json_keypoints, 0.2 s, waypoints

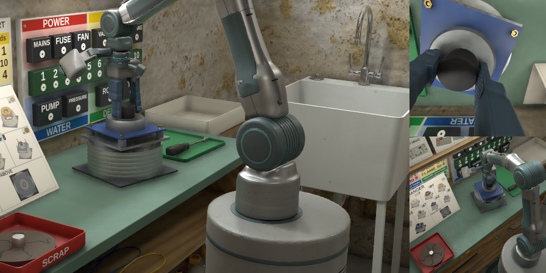R 514 -149 176, 0 0 -100, 38 93 0, 54. Base. Camera -357 1470 632, 34 -90 -27, -93 -36 4
{"arm": {"points": [513.5, -149.0, 296.2, 500.0, -182.9, 176.1, 528.0, -114.3, 176.4]}, "base": [0.0, 0.0, 0.000]}

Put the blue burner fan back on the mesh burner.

{"arm": {"points": [513.9, -148.5, 296.5, 502.0, -178.4, 176.5, 526.2, -118.8, 176.5]}}
